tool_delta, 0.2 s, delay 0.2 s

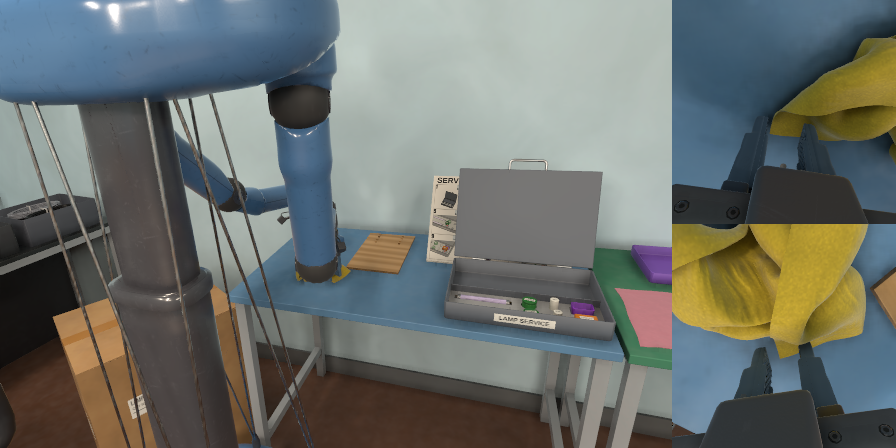R -45 619 1198, 7 100 5, 78 -8 62, 28. L -131 620 1371, 0 100 -6, -8 -6 -99, 31. Base. Camera 647, -2 35 94, 100 6 0

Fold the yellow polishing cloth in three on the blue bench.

R500498516500500499500 L500499517500500500500 B500500500
